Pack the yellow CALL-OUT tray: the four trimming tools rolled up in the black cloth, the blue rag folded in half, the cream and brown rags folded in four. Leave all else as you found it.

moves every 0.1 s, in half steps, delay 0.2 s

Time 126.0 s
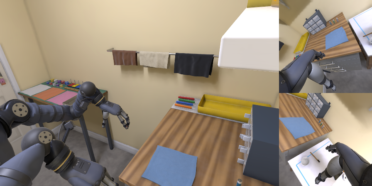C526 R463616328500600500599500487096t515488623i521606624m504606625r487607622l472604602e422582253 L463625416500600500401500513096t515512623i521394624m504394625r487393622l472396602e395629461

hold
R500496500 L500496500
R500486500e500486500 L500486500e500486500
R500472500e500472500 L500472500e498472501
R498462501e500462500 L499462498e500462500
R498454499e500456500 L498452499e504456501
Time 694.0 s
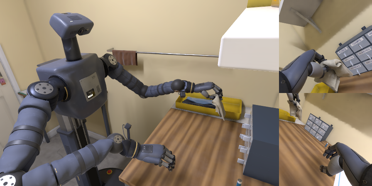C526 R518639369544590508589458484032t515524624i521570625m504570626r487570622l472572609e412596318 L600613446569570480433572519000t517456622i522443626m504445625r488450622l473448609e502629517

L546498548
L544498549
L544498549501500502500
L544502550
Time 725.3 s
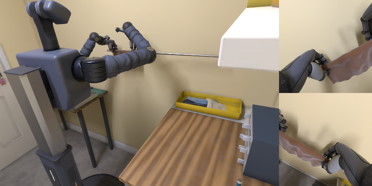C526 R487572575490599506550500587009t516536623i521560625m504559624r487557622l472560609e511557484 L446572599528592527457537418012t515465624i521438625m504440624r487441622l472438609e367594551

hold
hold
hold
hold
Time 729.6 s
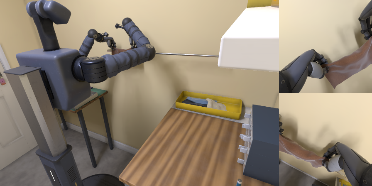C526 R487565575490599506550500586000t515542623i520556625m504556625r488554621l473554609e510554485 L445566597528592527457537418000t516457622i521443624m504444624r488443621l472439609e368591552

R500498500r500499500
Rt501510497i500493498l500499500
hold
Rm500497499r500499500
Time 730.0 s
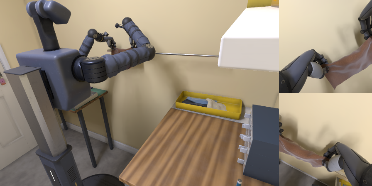C526 R487565575490599506550500586000t515542623i521555625m504556625r488553621l473553609e510554485 L445565597528592527457537418000t516456622i522443624m504444624r488443621l472439609e368590552

Rt501510496m500496499l500499500
Ri499492497
Rr500499500
Rt501511496l500499500
Rt502519492i499488495m500494497r500498499 Lt502485494i499510497m501504499r500502499
Rt503523489i499486494m501493497r500498499 Lt503480490i499513495m501505498
Rt503524489i499485494
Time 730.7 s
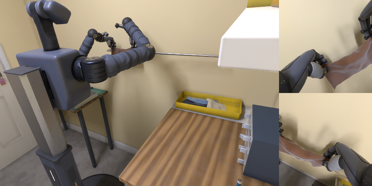C526 R487565575490599506550500586000t516542623i521555625m504555625r488551621l473552609e510554485 L445565597528592527457537418000t516456622i522443624m504444624r488443621l472439609e368590552

L500498500t503480490i498514495m500505498
R499490498m500493497l500499499 L500490500
R499476498504500499500t502524488r501499500 L501476502498500501500e499474511
R498468499506500498500m500492496 L503466503t503480490m500505498e492458519
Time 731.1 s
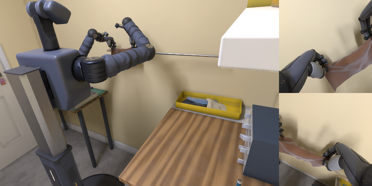C526 R487565575490599506550500586000t516543623i523555626m505555625r488550620l473551609e510554485 L445565597528592527457537418000t515455622i521442625m504445624r488445620l472439609e368590552

R498466499505502497500i497484493r500499500 L501466504498500501500t504479490i500515494e494456518
R499466498503502497500 L501466502496500501500
R499466498504500499500 L501466502
R499466496506500498500r500499500 L502464501498502501500
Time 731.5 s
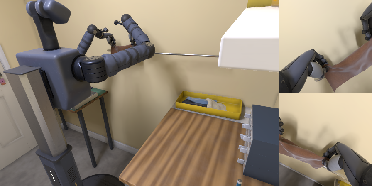C526 R487558575492599509551496586000t515544623i522555626m504554625r488549620l473550608e509551485 L445558598527593526457536417000t515455622i522443625m504446624r488445620l472439609e367583555

R499464496505500497500 L502466499
R499464496505502497500 L499464498m501506498e502468508
R497462497506502498500r500499500 L498460499499500498500e491458513
R495460497508500498500 L496460499e490462511
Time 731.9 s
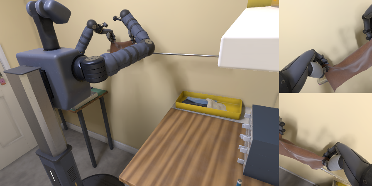C526 R487550574494599513551492586000t515544623i522555626m504554625r488548620l473550608e509547485 L445551598527593524456534417000t515455622i522443625m504446624r488445620l472439609e370577556

R498462499508500498500 L498460499e502466506
R499464496506500498500r500499500 L499464498501500498500
R499468496505502497500 L499468496
R497476495507502496500 L498474494
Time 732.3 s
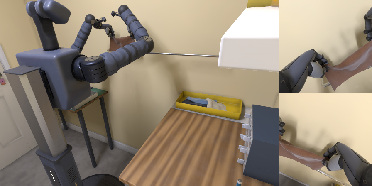C526 R486542574495598518551487585000t515544623i522555626m504554625r488547620l473550608e508544485 L445542598528593524457535417000t515455622i522443625m505446625r488445620l472439609e369568559

R494480491508500498500 L496480493499500498500
R492486484506500498500 L490484486501500498500
R487488474505502497500 L486486477501500498500
R481490468507502496500 L482490470501498498500
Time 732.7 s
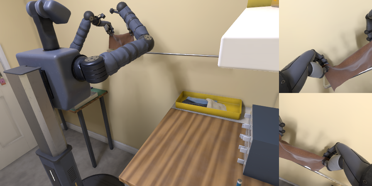C526 R485537573497597523552482584000t515544623i522555626m504554625r488546620l473550608e508541485 L444537597530592524457535417000t515455622i522443625m505446625r488445620l472439609e370565559

R478492464508500498500 L479492466
R481498466504500499500 L479496466499500498500
R484502471503500497500 L482500470
R485506475e511502487 L485506475
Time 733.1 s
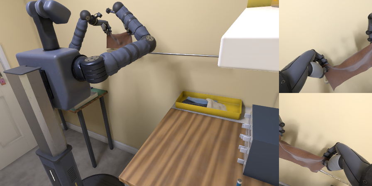C526 R481535566499596528552476582000t515544623i522555626m504554625r488546620l473550608e511542482 L440535590531592526458537417000t515455622i522443625m505446625r488445620l472439609e369565559

R483510475502502499500e511502487 L486510477
R485514473502502499500 L485514475
R485518473501500498500 L485516473
R485520475501500498500 L485522473e482512503
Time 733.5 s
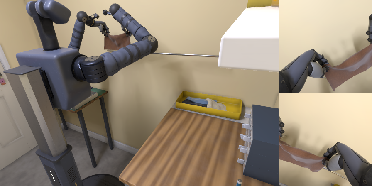C526 R478536560501595530552474581000t515544623i522555626m504554625r488546620l473550608e513543480 L437537584532591525459537417000t515455622i522443625m505446625r488445620l472439609e367568559

R485524475504500499500 L485524475e469508506
R489520482 L490520484e472504505
L496508493
hold
